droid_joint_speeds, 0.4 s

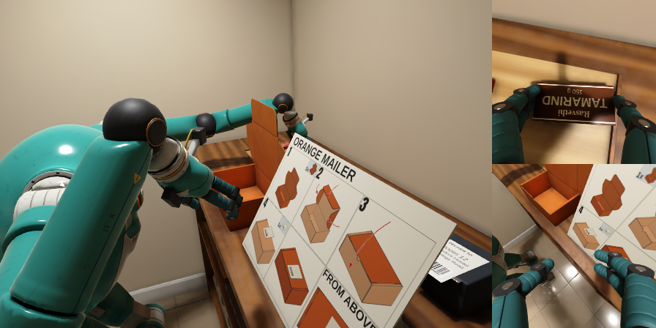R joints 23 84 54 126 122 -95 84, 357 -297 1055, 33 53 -78, 84 -54 -1, 60, tips 0 -39 146, 12 38 146, -12 38 146. L joints 97 53 -42 59 -128 84 -52, 758 330 889, 44 16 -88, 29 -96 -2, 113, tips 0 68 146, 12 -58 148, -12 -66 147. Torso joints 368. Base. Camera 356 -812 1333, 12 92 -37, 98 -17 -8

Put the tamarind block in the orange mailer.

[0.00, 0.00, 0.00, 0.00, 0.00, 0.00, 0.00, 0.53, 0.000, 0.000, 0.000, 0.000, 0.000, 0.000, 0.000, 0.000, 0.000, -0.32, 0.54, 0.18, 1.14, 0.17, 0.30, 0.38, 0.24, 0.000, -0.014, -0.001, 0.000, 0.014, 0.000, 0.000, 0.022, 0.002, 0.000, 0.000, 0.000, 0.000]
